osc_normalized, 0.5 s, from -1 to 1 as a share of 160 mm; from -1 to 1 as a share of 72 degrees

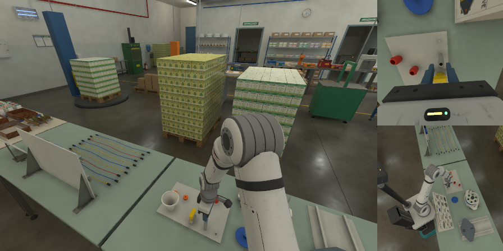R 473 152 121, 0 0 -100, -95 30 0, 30. Base. Camera 14 165 838, 87 14 -48, 16 -99 0

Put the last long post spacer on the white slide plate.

[-0.009, 0.004, -0.008, 0.000, 0.000, 0.000, 0.45, 0.000, 0.000, 0.000]
